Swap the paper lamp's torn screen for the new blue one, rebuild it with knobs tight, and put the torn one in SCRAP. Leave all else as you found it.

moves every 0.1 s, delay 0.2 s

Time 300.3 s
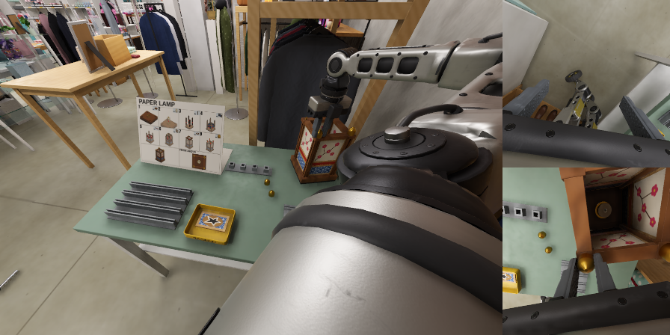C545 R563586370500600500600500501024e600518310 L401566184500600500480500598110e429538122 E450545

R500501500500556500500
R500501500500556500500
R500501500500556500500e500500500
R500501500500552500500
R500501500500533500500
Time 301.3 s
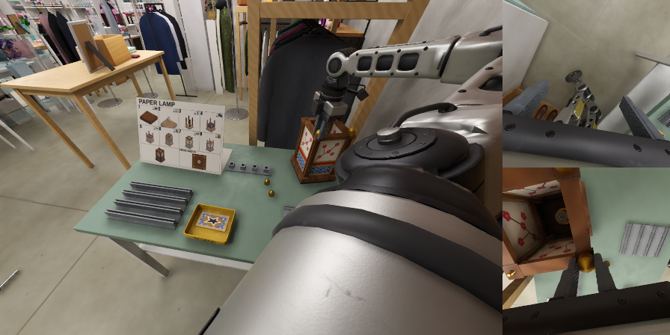C545 R563586370500600500516500401024e600516310 L401566184500600500480500598110e429538122 E450545

R500501500500516500500
R500501500
hold
hold
R500501500500522500500
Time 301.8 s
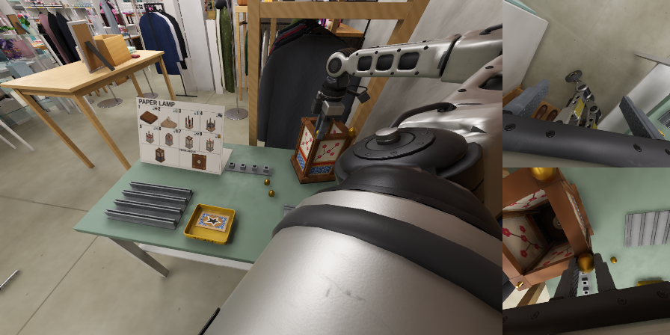C545 R563586370500600500496500400024e599515310 L401566184500600500480500598110e429538122 E450545

R500501500500541500500
R500501500500532500500
R500501500500513500500
hold
hold
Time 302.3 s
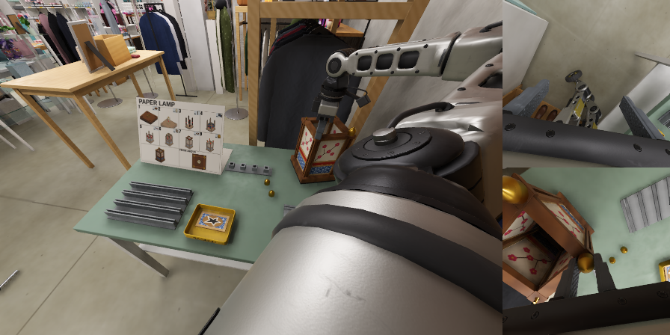C545 R563586370500600500459500409024e599514310 L401566184500600500480500598110e429538122 E450545

R500501500500512500500
R500501500500520500500
R501500500500516500500
hold
hold
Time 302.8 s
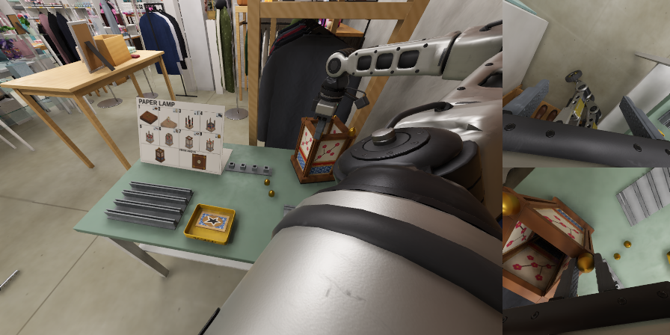C545 R563586370500600500443500418024e599514310 L401566184500600500480500598110e429538122 E450545

R500500500
hold
R500500500500501500518
hold
hold
hold
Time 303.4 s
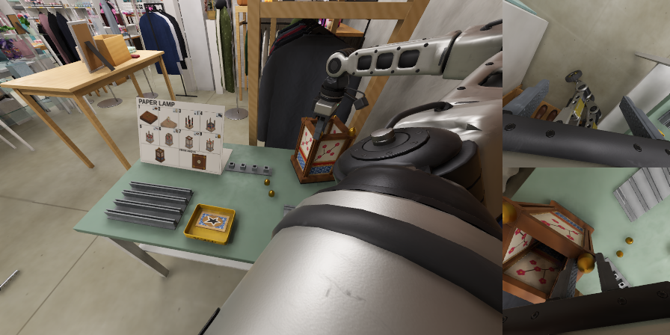C545 R563586370500600500441500419042e599514310 L401566184500600500480500598110e429538122 E450545

R500493500
R500478500
R496470498500494500500
R488474494500481500500e502502498
R480485490500467500500
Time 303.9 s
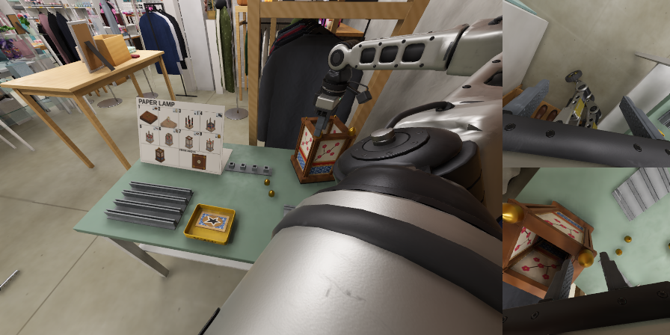C545 R562578370500600500443500418042e599512309 L401566184500600500480500598110e429538122 E450545

R474499487499456500500
R472510486499450500500
R474517487500448500500
R477522488500448500500
R478526489500448500500
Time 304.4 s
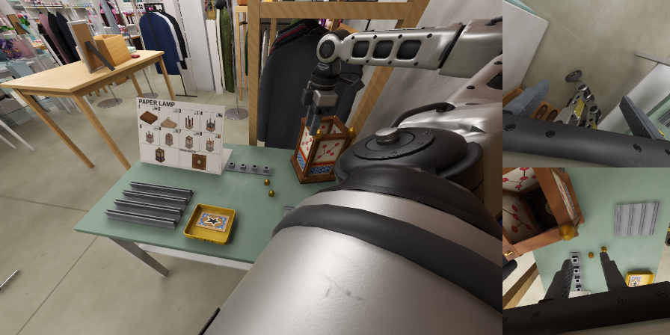C545 R550579363500600500519500402042e599515311 L401566184500600500480500598110e429538122 E450545

R479527490499448500500
R480528489499448500500
R481530490500448501500
R482533491500448501500
R484537491500448500500
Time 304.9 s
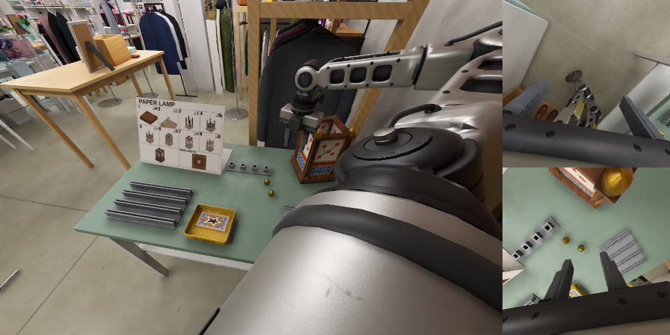C545 R538593358500600500592500460042e595520318 L401566184500600500480500598110e429538122 E450545

R485541492500447500500
R487545493500447500500
R488547494500448500500
R488548494500449500500
R488547494500449500500
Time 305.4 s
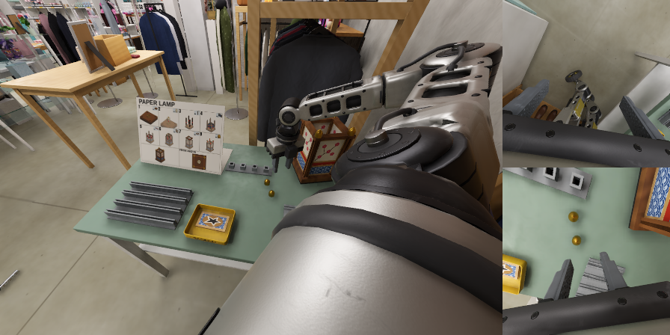C545 R531616354500600500584500554042e588528326 L401566184500600500480500598110e429538122 E450545

R490542494500453500500
R492532496500464501500
R495521498501477501500
R498509499501490500500
hold
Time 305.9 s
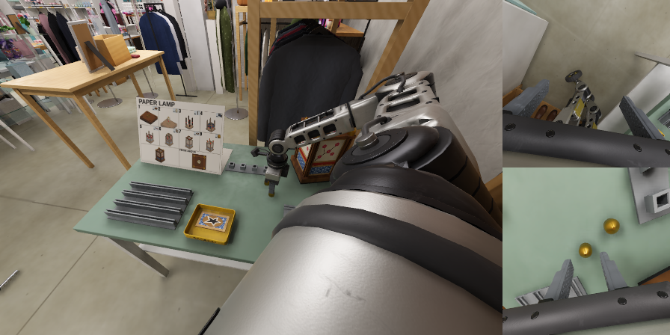C545 R526636351500600500526500596042e581539332 L401566184500600500480500598110e429538122 E450545

R500499500500500500500
hold
R500500500
R500504500
R500513500
R500520500
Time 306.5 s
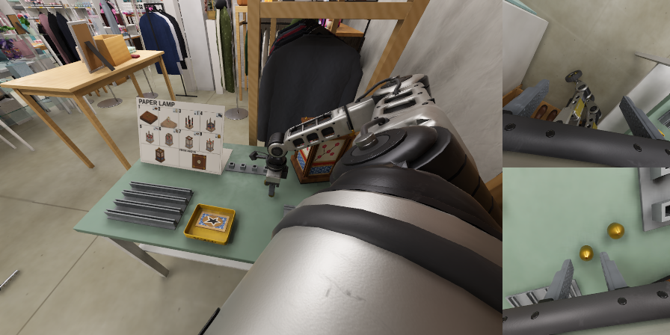C545 R526637351500600500524500597042e581540332 L401566184500600500480500598110e429538122 E450545

R500520501
R500515500
R500508500
R500502500
hold
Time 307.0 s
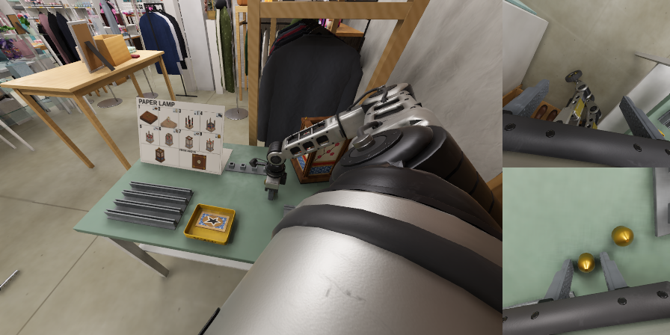C545 R526645352500600500524500597042e578544333 L401566184500600500480500598110e429538122 E450545

R500499500500500500460
R500500500500500500460
R500500500500500500460
hold
R500499500
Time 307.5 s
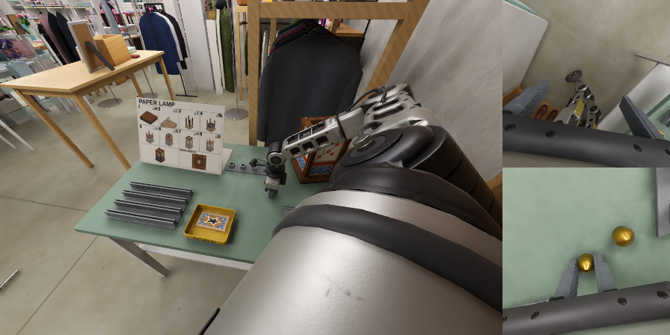C545 R526645351500600500524500597023e578544333 L401566184500600500480500598110e429538122 E450545

R500491500
R500481500
R500478500
R500481500
R500489500
hold
